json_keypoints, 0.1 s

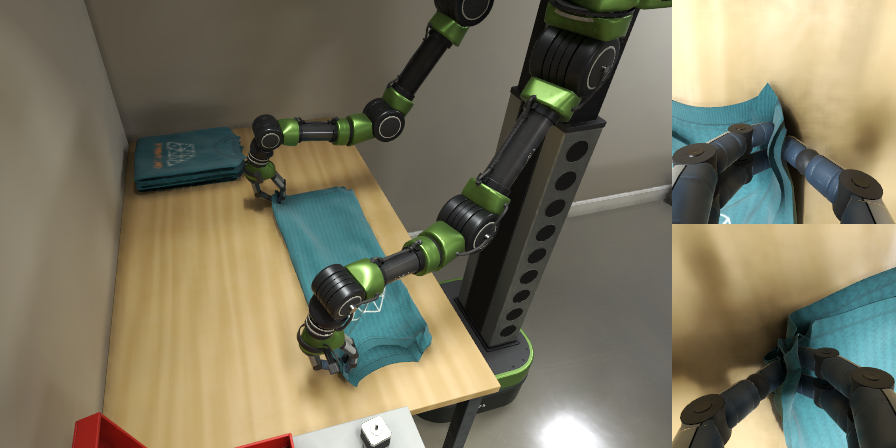R 624 -200 850, -32 -1 -95, -93 21 31, 1, tips 0 -6 145, 12 13 147, -12 11 146. L 603 413 849, -32 0 -95, 95 -3 -32, 0, tips 0 4 146, 12 -13 147, -12 -13 146. Base. Camera 778 963 1716, -22 -74 -64, -96 28 1
{"right": {"points": [662.8, -199.5, 963.6, 633.9, -202.3, 846.7, 614.6, -198.0, 853.3], "thumb": [0.0, -5.7, 144.7], "index": [11.5, 13.2, 146.8], "middle": [-11.5, 11.3, 146.4]}, "left": {"points": [641.6, 413.0, 962.2, 612.3, 412.6, 845.3, 593.0, 413.2, 851.9], "thumb": [0.0, 4.4, 145.6], "index": [11.5, -13.5, 146.6], "middle": [-11.5, -12.5, 146.4]}, "base": [0.0, 0.0, 0.000]}

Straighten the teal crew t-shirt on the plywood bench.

{"right": {"points": [664.4, -198.6, 963.9, 635.2, -201.4, 847.1, 616.6, -197.2, 853.4], "thumb": [0.0, 18.8, 128.2], "index": [11.5, -8.3, 135.8], "middle": [-11.5, -8.7, 135.8]}, "left": {"points": [643.2, 413.4, 962.1, 613.7, 413.0, 845.3, 594.8, 413.6, 851.8], "thumb": [0.0, -21.6, 127.6], "index": [11.5, 7.0, 136.6], "middle": [-11.5, 8.0, 136.4]}, "base": [0.2, 0.0, 0.000]}
